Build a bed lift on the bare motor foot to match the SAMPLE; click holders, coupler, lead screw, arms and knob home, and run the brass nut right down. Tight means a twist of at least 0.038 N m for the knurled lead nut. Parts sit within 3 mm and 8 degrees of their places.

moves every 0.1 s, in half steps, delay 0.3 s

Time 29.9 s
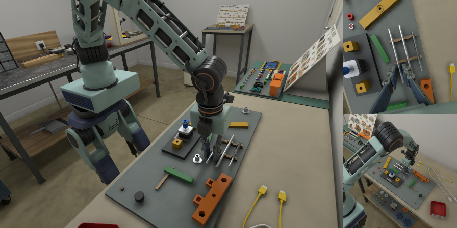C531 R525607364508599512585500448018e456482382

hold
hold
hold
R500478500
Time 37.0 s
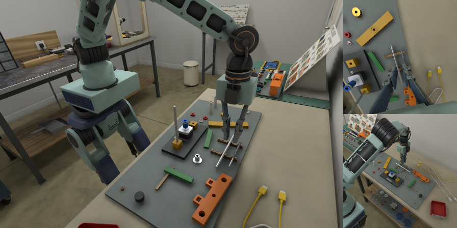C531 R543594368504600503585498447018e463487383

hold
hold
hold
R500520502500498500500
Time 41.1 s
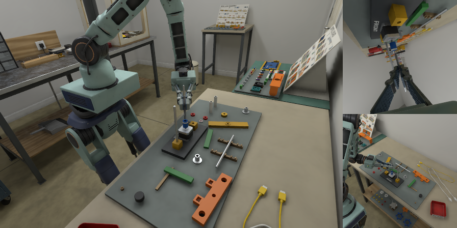C531 R505576392498513401600500497006e490484438

R500508500
R500510500
R500510500
R500510500
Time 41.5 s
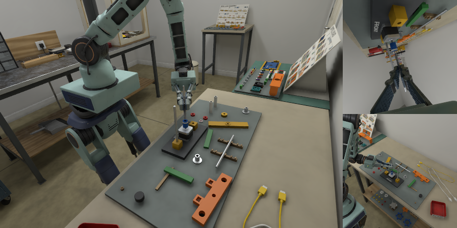C531 R505577392497514401600499497006e490484438

R500512500
R500512500
R500512500
R500512500
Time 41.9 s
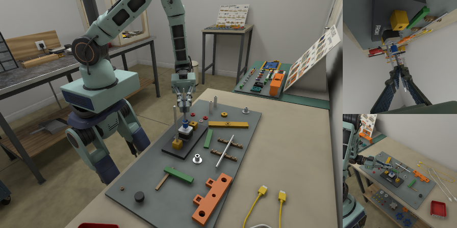C531 R505579392497514401600499497006e492486438

R500510500
R500510500
hold
hold
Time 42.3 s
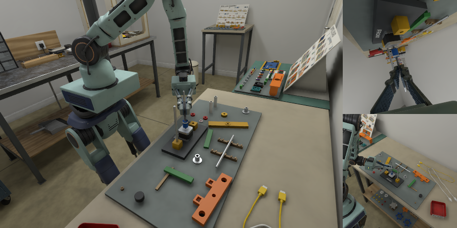C531 R505581392497513401600499497006e493488438

R500504500
R500500500500500500500
hold
R500498500
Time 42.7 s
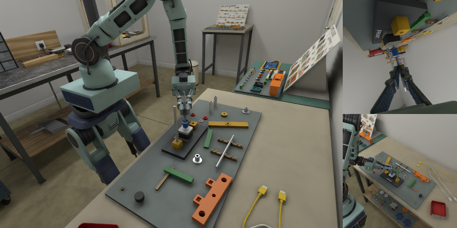C531 R505581392497513401600499497006e493489438

hold
hold
R500500500
R500500500500500500514
R500500500500500500508
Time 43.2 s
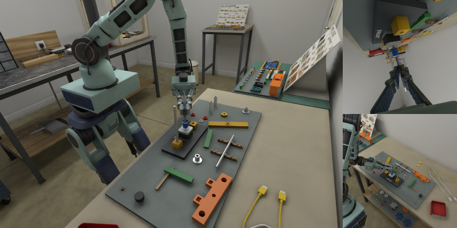C531 R505581392497513401600500497006e493488438

hold
hold
R501500504
R501496520
R502488541
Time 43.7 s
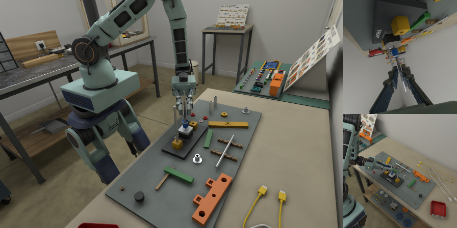C531 R505581392497513401600500497014e493488438

R503472559
R501454571e474464553
R501440583502502498500e460452561
R507436584507504497503e449444557
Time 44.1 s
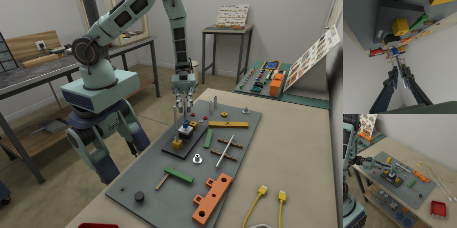C531 R506580396498513401600500497015e493488441

R517458547525508494500e439434515
R526490500547512487500
R532518452555516482500
R534538426557516483500
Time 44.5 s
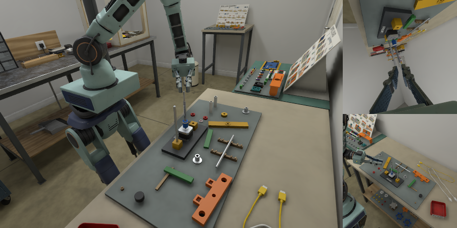C531 R506568414497516401600498497015e485478453

R536548414559516483500
R534548414559514483500
R534548414560514481500
R533548416560514481500
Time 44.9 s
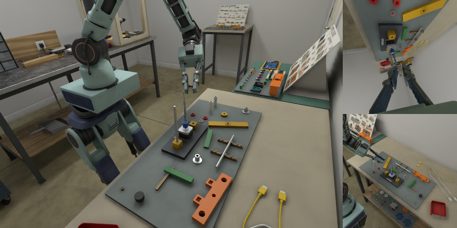C531 R514572405490557418598491482018e469463436

R534548414560514481500
R534548412560514481500
R534546414560514481500
R531544420555514482500e477564365
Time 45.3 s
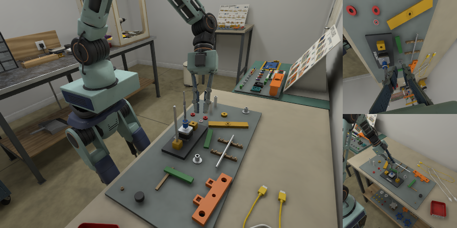C531 R521581388491584447594489468018e462461423

R527540427551514484500
R524538439543512484500
R516536460530508488500
R509534481517504495500
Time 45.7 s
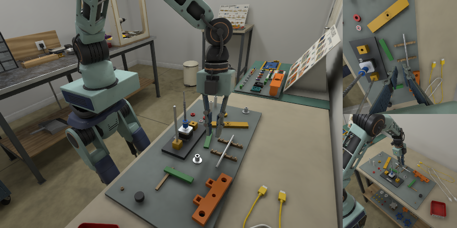C531 R529591367501600492588495452018e457475391

R503522494507500497500
hold
hold
R500500500
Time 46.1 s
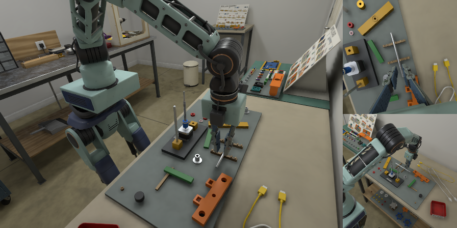C531 R532598360507599512585500447018e456485380

R500504500
R500520502
R499536504
R500538502
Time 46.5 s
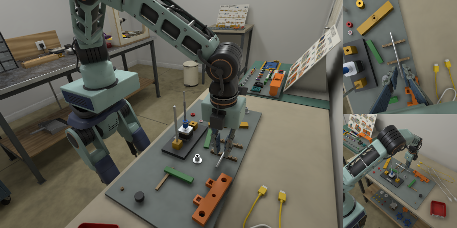C531 R532599360508599512585499448018e455485380

R500528502
R500516500
hold
hold
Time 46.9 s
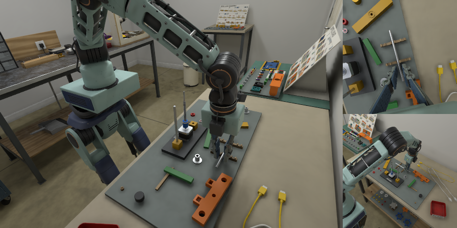C531 R532605360508599512585500448017e457489378

R500500500500500500482
hold
hold
hold
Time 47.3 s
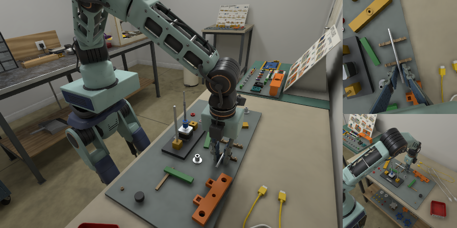C531 R532607360508599512585499448018e457489378

hold
hold
R500476500
R500448500
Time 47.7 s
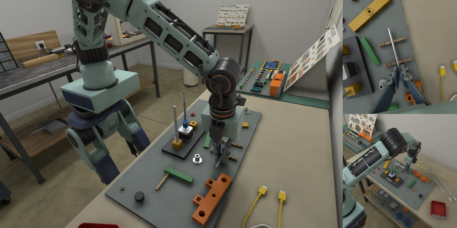C531 R532607360508599512585499448007e457489378

R500420502
R497404506496498501500
R491406521477492505500
R481416542458486510500
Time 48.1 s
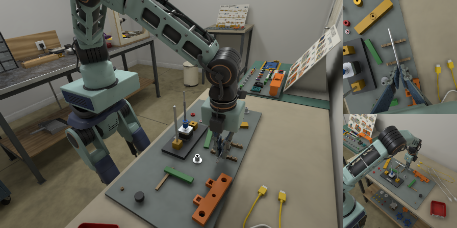C531 R532599360508599512585499447007e456486379

R475440557445482514500
R472462560439480515500
R472474560437478514500
R474476561437478514500
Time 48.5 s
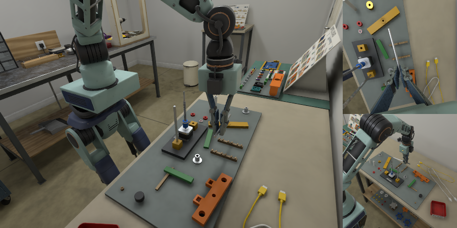C531 R528579368503599485590491457007e453466400

R474474561435478514500
R475474559437480514500
R474474561437480514500e546512556
R476472563437478514500
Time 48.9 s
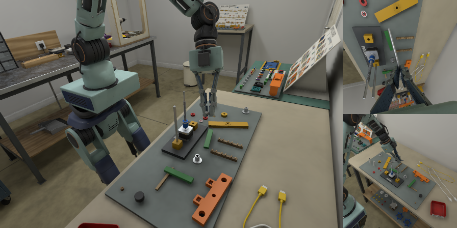C531 R522574381500581441597485479007e457458424

R476472563435478514500
R477476559439480513500
R480486553446482512500
R483498544456486509500
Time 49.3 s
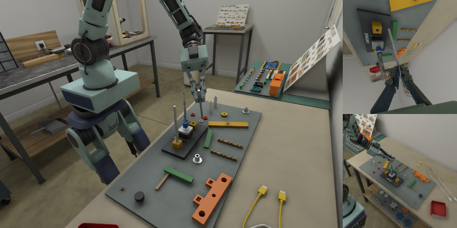C531 R517568393505551414599488499007e464460433

R488516526473492506500
R495530509487498504500
R498522502
hold
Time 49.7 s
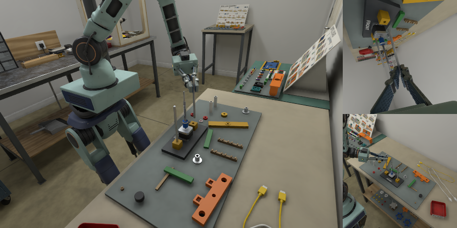C531 R513566404514517403599498514007e479471446

hold
hold
R500506498
R500508498
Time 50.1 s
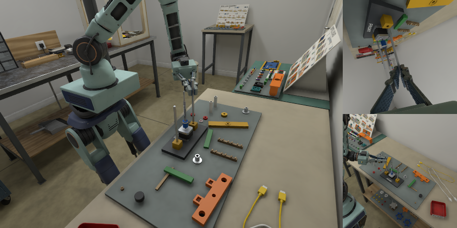C531 R513570405514514402599500514007e485477449

R500508500
R500508500
R500510500
R500510500
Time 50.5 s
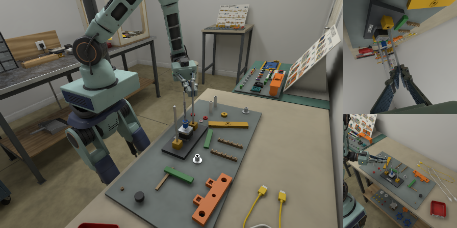C531 R513571404514514402599500514007e485478448

R500508500
hold
hold
R500498500
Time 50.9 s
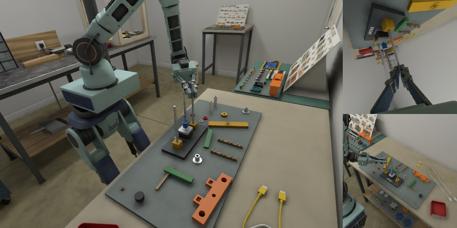C531 R513573404514514402599500514007e487480449

R500502500
R500514500
R500526500
R500528500
R500522500
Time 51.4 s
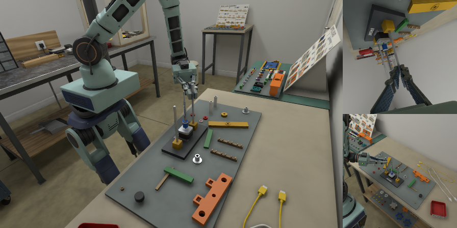C531 R513574404514515402599500514007e487480449

R500512500
hold
hold
R500500500
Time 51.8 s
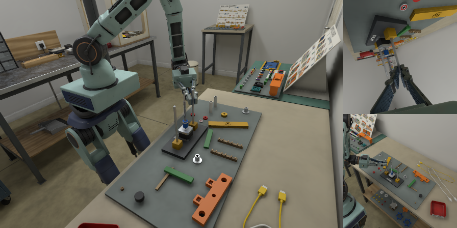C531 R513579404514514402599500514007e491485450

R500500500500500500515
R500500500500500500508
hold
hold
R499500504
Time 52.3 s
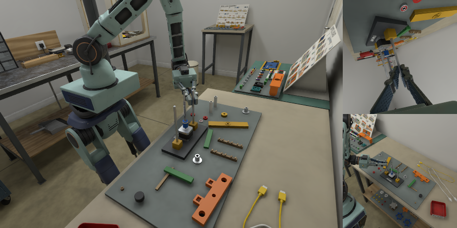C531 R513579404514514402599500514015e491485450

R497494522
R497490542502500500513
R510494550520500503500
R527504549540500506500
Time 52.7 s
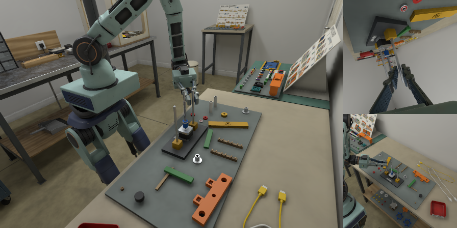C531 R513579405514514402599500514015e491485450

R539510549553502508500e447434451
R547516552561500510500e442440440
R552518555567500508500e443446438
R550518556567500508500
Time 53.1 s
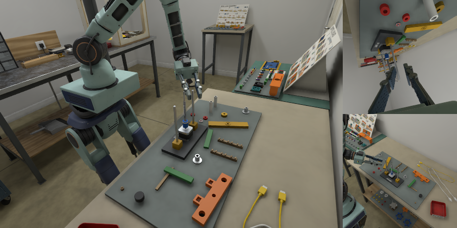C531 R516579416513534407599500514028e485478450

R550516556567500508500
R552518557569498509500
R550516554567498508500
R548516554566500508500
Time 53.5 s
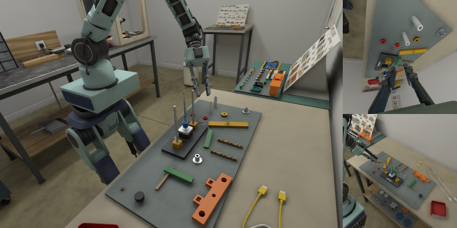C531 R527582428509574434599500514028e474467438

R547514550560500507500
R538514540552500506500e516540424
R526520528536500506500
R516526517522500503500
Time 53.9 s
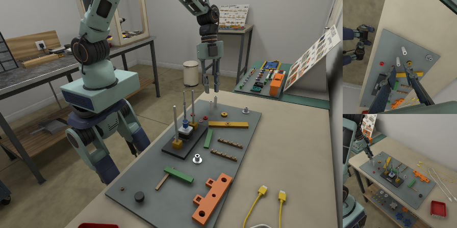C531 R539585442503598482599500514028e472469420

R507520509512500500500
hold
hold
hold
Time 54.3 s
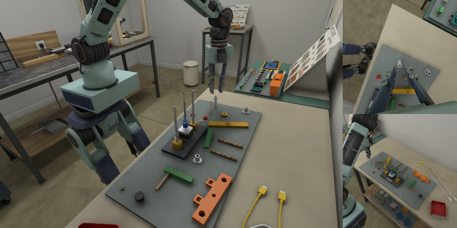C531 R543589446500600500599500514028e475475411

R500522502
R498542502
R500542500
R500530500
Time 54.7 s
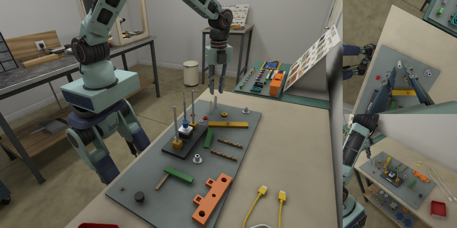C531 R543590446501600501599499514028e474475410

R500516500
hold
hold
R500500500500500500472
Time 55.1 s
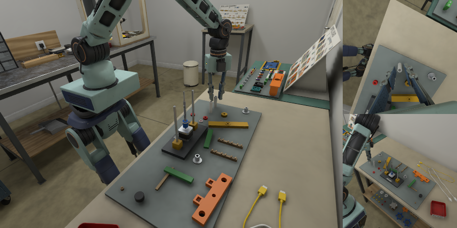C531 R543598446501600501599499514028e478479410

hold
hold
hold
hold
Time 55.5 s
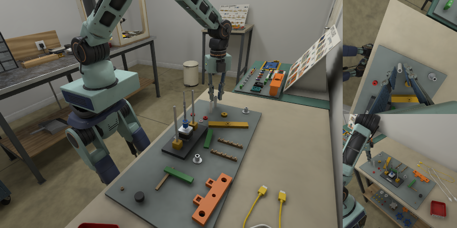C531 R543598446501600501599499514014e478479410

hold
R500478500
R498454498
R493430491500504500500
R487422480500508502500
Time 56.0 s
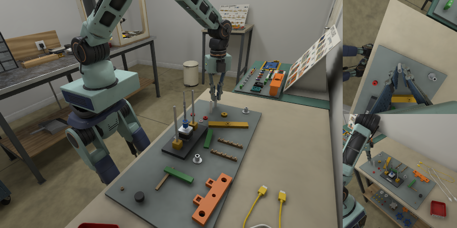C531 R543598446501600501599499514013e478479410

R471420455500520502500
R454426430500532502500
R444426418500536500500
R444428418500536502500e413454501
